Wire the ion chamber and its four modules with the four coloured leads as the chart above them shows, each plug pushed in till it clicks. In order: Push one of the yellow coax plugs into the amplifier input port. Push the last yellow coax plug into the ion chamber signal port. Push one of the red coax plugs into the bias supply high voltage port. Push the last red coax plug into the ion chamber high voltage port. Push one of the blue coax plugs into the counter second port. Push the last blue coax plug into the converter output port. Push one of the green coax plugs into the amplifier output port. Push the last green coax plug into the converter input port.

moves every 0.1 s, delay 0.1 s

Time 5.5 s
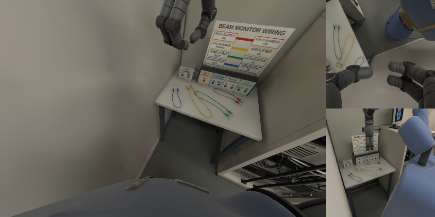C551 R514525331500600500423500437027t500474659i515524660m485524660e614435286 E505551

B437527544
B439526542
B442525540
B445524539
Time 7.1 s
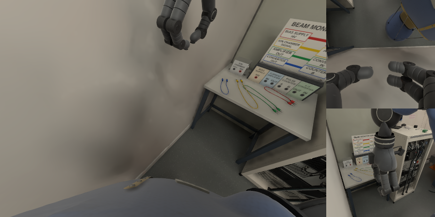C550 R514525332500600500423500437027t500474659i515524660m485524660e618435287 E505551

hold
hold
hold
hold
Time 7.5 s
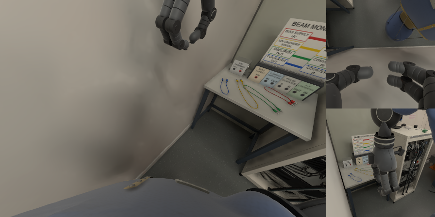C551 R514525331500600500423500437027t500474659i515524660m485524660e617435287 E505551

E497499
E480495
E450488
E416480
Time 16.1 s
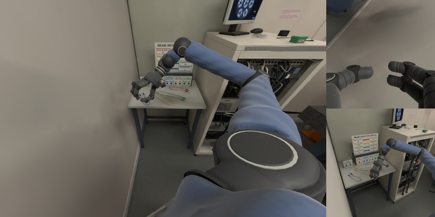C540 R467586376437563455451423460027t500474659i515524660m485524660e621563382 E461540

R519514512500507497500e522498484
R520513511500506497500e521496484
R521513511500506497500e521494485
R521513511500506496500e519494484
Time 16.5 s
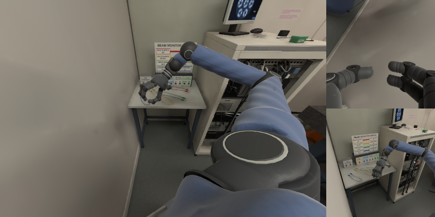C540 R475592381436565460445424465027t500474659i515524660m485524660e628562376 E461540

R521511510501506496500e519490484
R521511510501506496500e518490485
R521510509501506496500
R521510509501506495500
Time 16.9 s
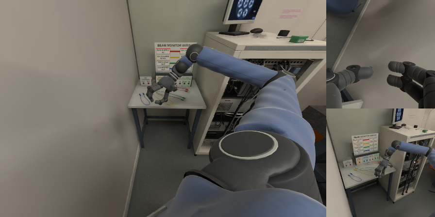C540 R484598387436569466437428471027t500474659i515524660m485524660e636559370 E461540

R520509508501505495500
R520509508501505495500
R520508508501505495500
R520507507501505495500
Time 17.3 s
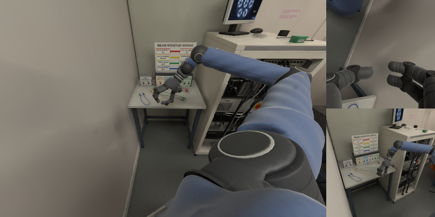C540 R494603391439574472430433475027t500474659i515524660m485524660e642552364 E461540

R520507507502504495500e511481487
R518505506502504495500e509478488
R518505506502504494500e508477490
R519504506502504494500e505476490
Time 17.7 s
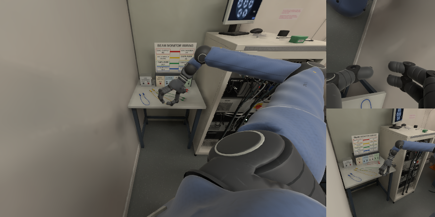C540 R502607395442578477424438478027t500474659i515524660m485524660e646545360 E461540

R520503507502504494500e505474490
R517503505502503494500e505476492
R515503504502503494500e501477494
R514502505502503494500e502477494
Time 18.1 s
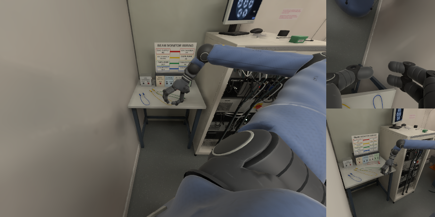C540 R510609398449584482418446481027t500474659i515524660m485524660e648536356 E461540

R514502505502502495500e501479494
R513501504502502495500e499478495
R512501504502502494500e497476497
R511501503502501494500e496477498
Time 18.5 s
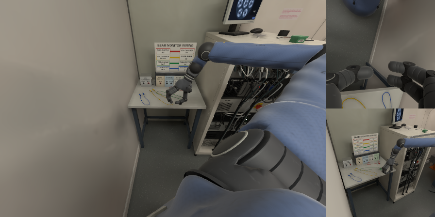C540 R516611401455588486413453483027t500474659i515524660m485524660e648527354 E461540

R509500503503501495500e495480498
R508499504503501495500e496480498
R508500503502501495500e494479499
R507500502502500495500e493480500
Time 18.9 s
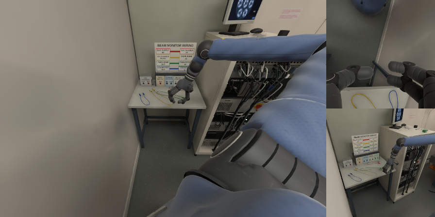C540 R521611403462592490410461483027t500474659i515524660m485524660e646517353 E461540

R506500503502500495500e493482501
R505499503502500495500e492484502
R505499502502500495500e492484502
R504500502502500496500e492485502
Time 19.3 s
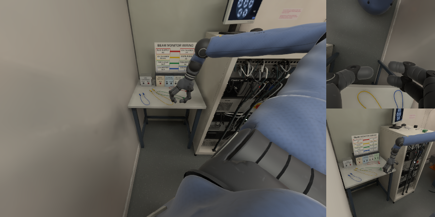C540 R524612405470595492407469481027t500474659i515524660m485524660e641506354 E461540

R503499502502500496500e491486503
R502500501501500496500
R502500501501500496500e489487504
R501499502502499496500
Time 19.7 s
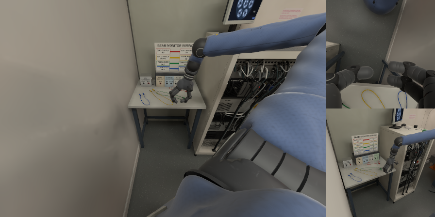C540 R525613407475597494405474481027t500474659i515524660m485524660e637502355 E461540

R500499501502499496500
R500500501502499496500
R499501500501499496500
R498500500501499497500
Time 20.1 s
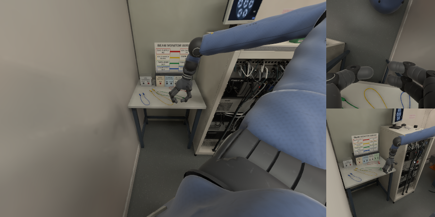C540 R526614408482598496404482479027t500474659i515524660m485524660e631494358 E461540

R498500500501499497500
R498500500501498497500e488490505
R498500500502498497500
R498500500502499497500
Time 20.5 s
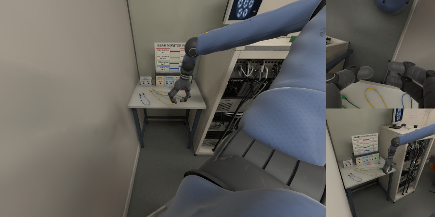C540 R525614408487599497404486476027t500474659i515524660m485524660e626490360 E461540

R497500500501499497500
R497501499501499498500
R497501499501499498500
R497500499501498498500
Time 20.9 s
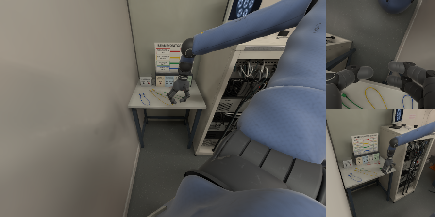C540 R524615409491600498404491475027t500474659i515524660m485524660e621486362 E461540

R496500499501498498500
R496501499500499498500
R497501499500499498500
R497501499501499498500
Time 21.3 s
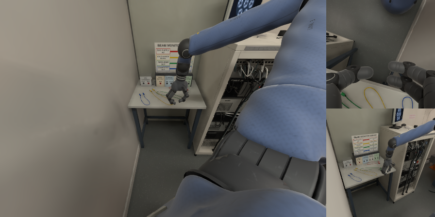C540 R523616409494600498404494472027t500474659i515524660m485524660e616484364 E461540

R497500499501499498500
R497501498
R497501498500499499500
R497500498501499499500
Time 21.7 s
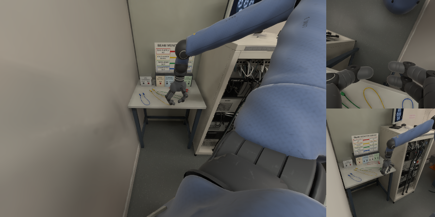C540 R522618409497600499404497471027t500474659i515524660m485524660e612482365 E461540

R497500499501499499500
R497500498500499499500
R498500498500499499500
R498500498
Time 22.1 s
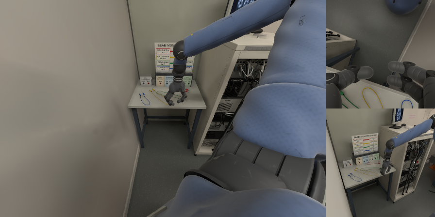C540 R521618409499600500405498469027t500474659i515524660m485524660e609480367 E461540

hold
R499499498500499499500
R498499499
R498499499
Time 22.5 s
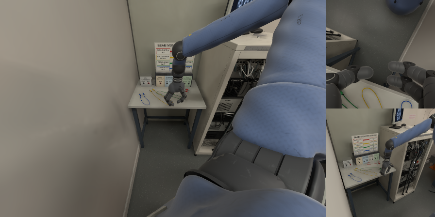C540 R520619409500600500405500468027t500474659i515524660m485524660e607479367 E461540

hold
R500499498
hold
hold
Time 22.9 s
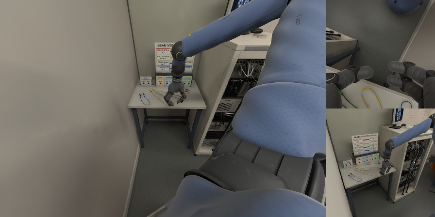C540 R520619409500600500405500468027t500474659i515524660m485524660e607479368 E461540

hold
hold
R499498499
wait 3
B504499505
B514496516
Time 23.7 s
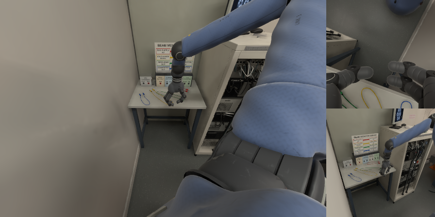C540 R520619409500600500405500468027t500474659i515524660m485524660e607479368 E461540

B526493529
B536490541
B542489549
B546488553
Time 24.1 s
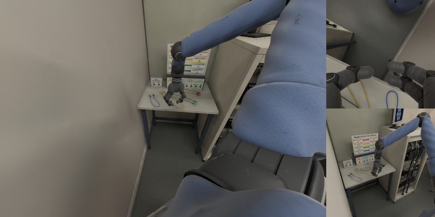C540 R519619410499600500405499468027t500474659i515524660m485524660e609480365 E461540

B546488553
R500496496 B541490548
B533492538
B523494526
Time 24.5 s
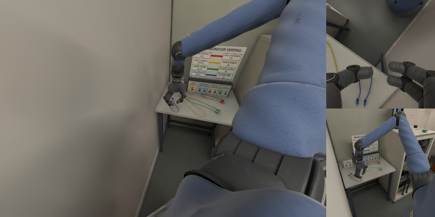C540 R520619409500600499405500468027t500474659i515524660m485524660e610479363 E461540

B510497512
hold
hold
hold
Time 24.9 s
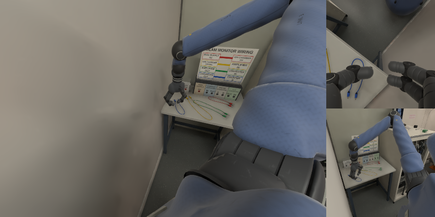C540 R520618408500600500405500468027t500474659i515524660m485524660e608479367 E461540

hold
hold
hold
hold
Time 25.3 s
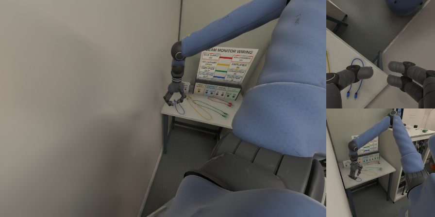C540 R520619409500600499405500468027t500474659i515524660m485524660e607479368 E461540

R505500505
R511504514500499501500
R519508527499498502500
R527512538499498503500
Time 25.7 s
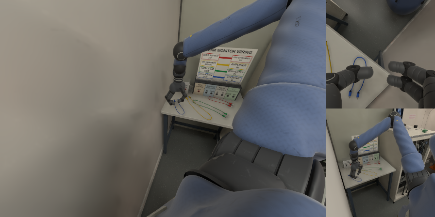C540 R523620414499600499406498467027t500474659i515524660m485524660e608481368 E461540

R531513543500498503500
R532513544500498503500
R533513545500497503500
R533514545500497502500
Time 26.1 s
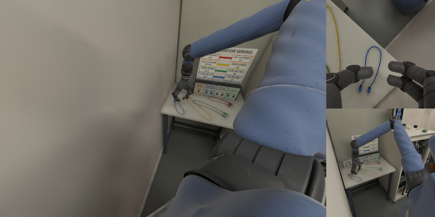C540 R537627434493600496407492464027t500474659i515524660m485524660e614489369 E461540

R533513546500498502500
R533514546500498503500
R534514546500497503500
R534514546500497503500e483515519
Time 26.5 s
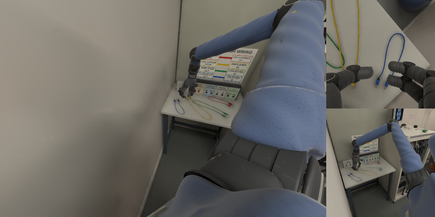C540 R554635458488599494410486459027t500474659i515524660m485524660e612497375 E461540

R533513545500498503500
R531513544500498503500
R528514538500498502500
R523515531501498501500
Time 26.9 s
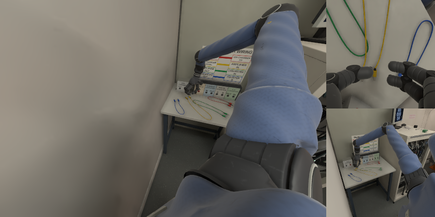C540 R568642477484598491412481457027t500474659i515524660m485524660e603504383 E461540

R514513519
R505509507501500500500
R501503500
hold
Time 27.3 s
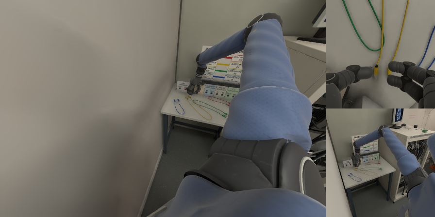C540 R572647482483598490412481456027t500474659i515524660m485524660e600508386 E461540

hold
R499499499
hold
hold
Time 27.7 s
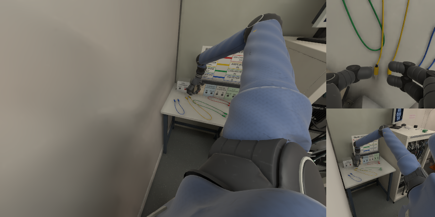C540 R571647483483598491412481456027t500474659i515524660m485524660e600509387 E461540

R499505499501501500500
R499514501501502500500
R499521502500502501500
R498523502
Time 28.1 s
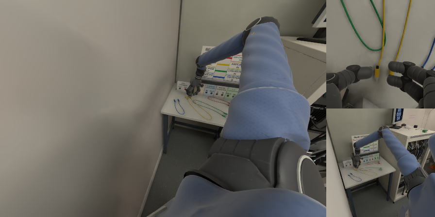C540 R571652484483598492412481457027t500474659i515524660m485524660e600511388 E461540

R499519500500501500500
R499510498t500502500i500496500m500496500
R500503498t500504500i500494500m500494500
R502500499t500504500
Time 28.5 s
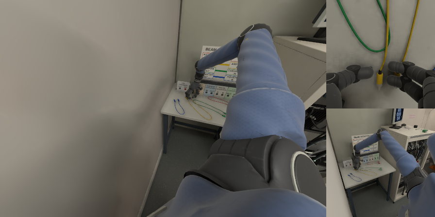C540 R571660484483598491411481458024t500475659i515522661m485522661e598516390 E461540

Rt500504500i500494500m500494500
Rt500504500i500494500m500494500
Rt500504500i500494500m500494500
Rt500504500i500494500m500494500
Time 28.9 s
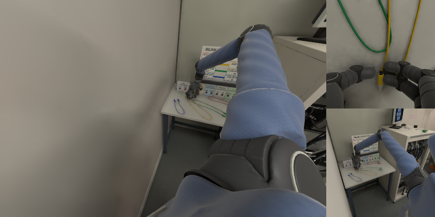C540 R571660484483598492411481458011t500481659i515514661m485515661e598517390 E461540

Rt500504500i500494500m500500499
Rt500504500i500494500m500502500
Rt500505500i500494500
Rt500505499i500494499
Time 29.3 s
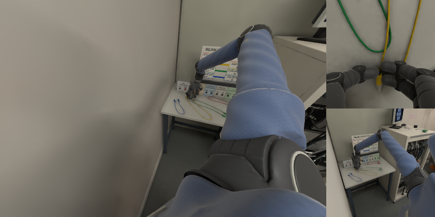C540 R571660484483598492411481458003t500485659i515508661m485513660e598517390 E461540

Rt500503498i500497498m500496499
Rt500503497i500497497m500494498
Rt500503498i500498498
Rt500504498i500498499m500495498
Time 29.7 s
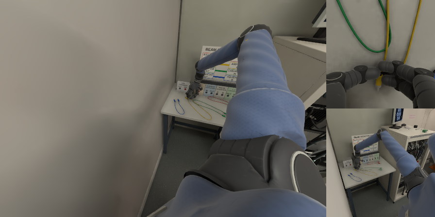C540 R571660484483598492411481458000t500488658i515503659m485512660e598517390 E461540

hold
R499497499t500505497i500498499m500495498
Ri500497499m500494498
Rt500506497
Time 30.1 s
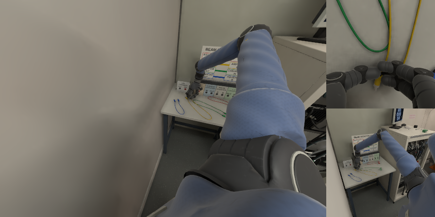C540 R571660485483598492411481458000t500489658i515503659m485512660e598517390 E461540

Rt500506496m500493497
Rt500507496i500497498
Ri500496498m500492496
Rt500508495
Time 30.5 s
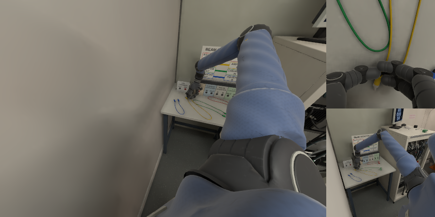C540 R571660485483598492411481458000t500489659i515502659m485511660e598517390 E461540

hold
Rt500509495i500495498m500491496
Ri500495497
hold
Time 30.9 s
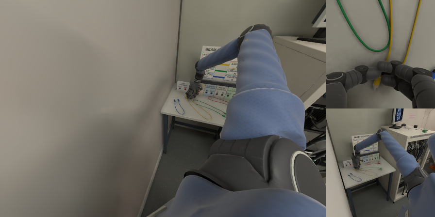C540 R571660485483598492411481458000t500489659i515501659m485511660e598517390 E461540

hold
hold
hold
hold
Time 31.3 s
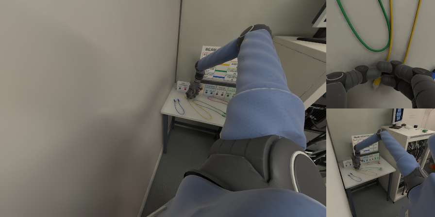C540 R571660485483598492411481458000t500489659i515501658m485511661e598517390 E461540

hold
hold
hold
R500496498
R500492498
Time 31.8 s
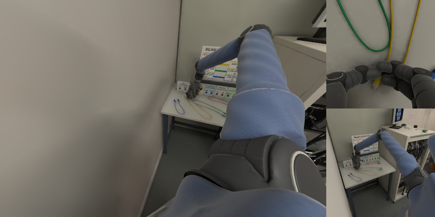C540 R571660485483598492411481458000t500489659i515501658m485511661e598517390 E461540

R502483498501501500500
R507475497501503499500
R519474493502507497500
R529476490503511496500t500510494i500494497m500490495e528499484
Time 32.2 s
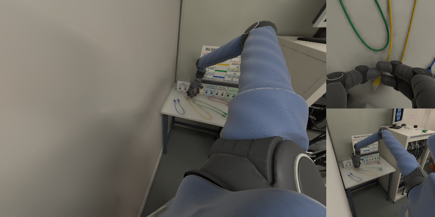C540 R574652484484598494410482461000t500489659i515501659m485511661e604512386 E461540

R539481488503515494500i500495497e540513480
R546486486503518493500t500511493i500493496m500489494e547528478
R548489487503519492500t500513491i500492495m500487493e542530479
R548492489503518492500t500515490i500491494m500485492
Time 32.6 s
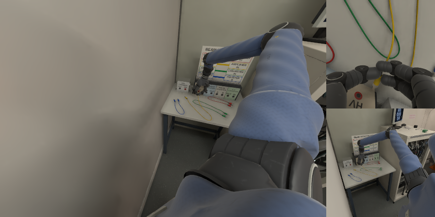C540 R589646480490599501403491480000t500490659i515500659m485511661e621517377 E461540

R539498495502514493500t500517488i500490493m500484491
R525507503500509495500t500518487i500489492m500483490
R515511507500505497500i500488492m500482490
R507510507500502498500t500516488i500490493m500484490
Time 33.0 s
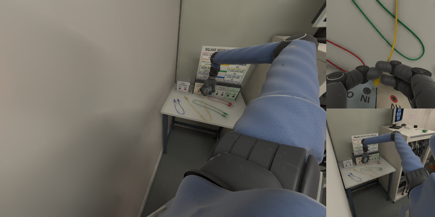C540 R605646479499600506400499501000t500491658i515499658m485511661e629524372 E461540

R504505504t500516489i500490494m500484491
Rt500513492i500493496m500486493
Rt500510493i500495497m500489494
Rt500508494i500496497m500490495
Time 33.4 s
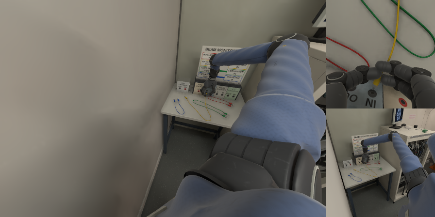C540 R608650481501600505400501503000t500491659i515499658m485511661e626524374 E461540

hold
R500499500500499500500i500496497
R500499502501498500500
R501499503501497500500
